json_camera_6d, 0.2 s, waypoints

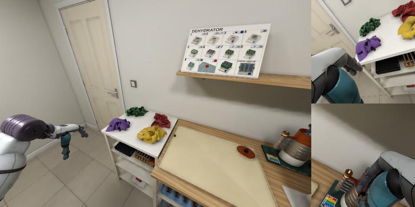R 819 168 529, 0 86 50, 52 -43 74, 6, tips 22 43 153, 33 69 155, 9 70 154. L -443 229 580, 0 88 47, -7 47 -88, 119, tips 21 14 152, 30 -130 154, 6 -130 154. Base. Camera 685, 0 -88 -47
{"right": {"position": [0.819, 0.168, 0.529], "rotation": [-0.853, -0.259, 0.454, 0.522, -0.431, 0.736], "gripper": 0.006, "thumb": [0.022, 0.043, 0.153], "index": [0.033, 0.069, 0.155], "middle": [0.009, 0.070, 0.154]}, "left": {"position": [-0.443, 0.229, 0.580], "rotation": [0.997, 0.036, -0.061, -0.071, 0.468, -0.881], "gripper": 0.119, "thumb": [0.021, 0.014, 0.152], "index": [0.030, -0.130, 0.154], "middle": [0.006, -0.130, 0.154]}, "base": [0.000, 0.000, 0.000]}

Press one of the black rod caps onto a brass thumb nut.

{"right": {"position": [0.876, 0.173, 0.515], "rotation": [-0.839, -0.267, 0.475, 0.544, -0.435, 0.718], "gripper": 0.000, "thumb": [0.022, 0.048, 0.152], "index": [0.033, 0.066, 0.154], "middle": [0.009, 0.067, 0.153]}, "left": {"position": [-0.443, 0.229, 0.580], "rotation": [0.997, 0.037, -0.061, -0.071, 0.467, -0.881], "gripper": 0.119, "thumb": [0.021, 0.014, 0.152], "index": [0.030, -0.130, 0.154], "middle": [0.006, -0.130, 0.154]}, "base": [0.000, 0.000, 0.000]}
